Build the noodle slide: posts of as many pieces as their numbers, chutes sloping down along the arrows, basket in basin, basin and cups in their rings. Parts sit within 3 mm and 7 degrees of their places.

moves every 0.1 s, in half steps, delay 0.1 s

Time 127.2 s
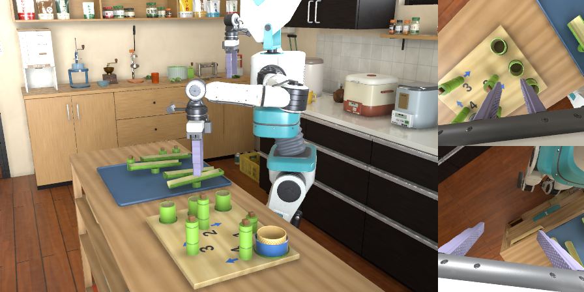C517 R517575792500600500477500403128e568531842 L483622577500600499509501600045e557563577

L478494602503508500500
L477496604502510501500
L478498605502510501500
L478502605501508498500
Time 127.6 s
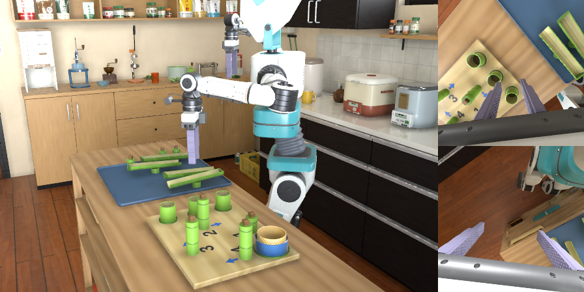C517 R517575792500600500477500403128e568531842 L477620603500600499517501598045e545563576

L477504604501508498500
L477504604502510501500
L479506604502510501500
L479508604503510500500
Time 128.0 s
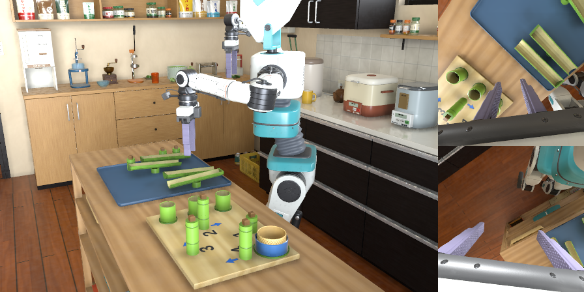C517 R517575792500600500477500403128e568531842 L472621626500600499524501597045e527562579

L478508602503508500500
Re498500499 L478510602502508501500e408496542
L477512604500510500497e408496549
L477510604500510500500e411498559
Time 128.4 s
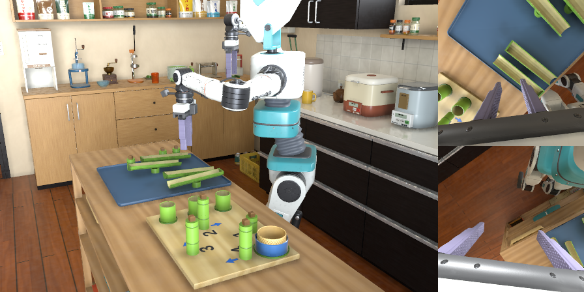C517 R517575792500600500477500403128e568531842 L468623646500600500530500596045e511562585

L479514604502508501500e418498566
L478514602502508501500
L478514602502510501500
L478516602502510501500
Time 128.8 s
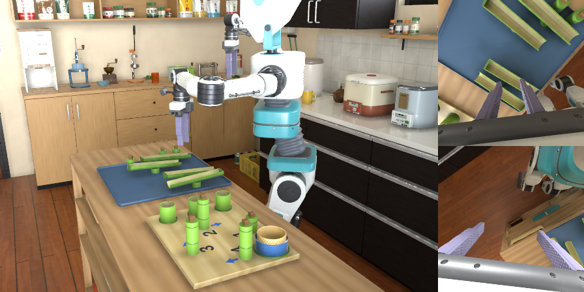C517 R517575792500600500477500403128e568531841 L463626669501600499536501593042e492562600

L478518602502508501500
L479520601502508501500
L479520601502510501500
L479522601502510501500
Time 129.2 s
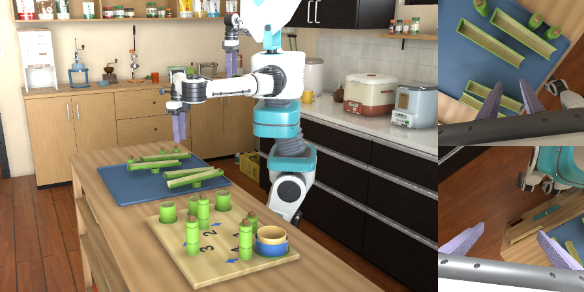C517 R517575792500600500477500403128e568531841 L458630692501600499543500591042e478564620

L479524601502510501500
L479526601502510501500
L477528600502508501500
L478532595502508501500
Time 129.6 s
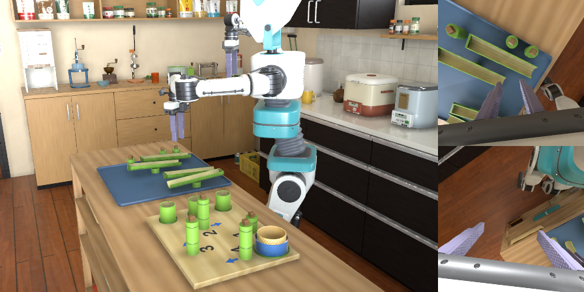C517 R517575792500600500477500403128e568531841 L454635715501600499549500587042e471567642

L480536589502508501500
L485538568502506501500
L488536543500504503500
L493522520
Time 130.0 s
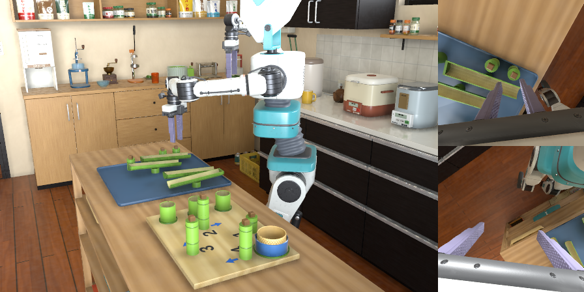C517 R517575792500600500477500403128e568531841 L450643734501600499554500584042e471571662

L498506506502502501500
hold
hold
L498540499
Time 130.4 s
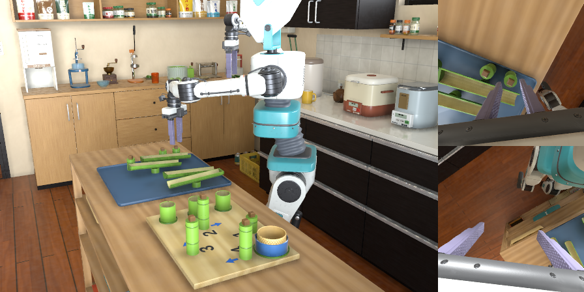C517 R517575792500600500477500403128e568531841 L449646736500600500555500583042e472572665

L498574499
L498564499
L500532500502500501485
L500514500
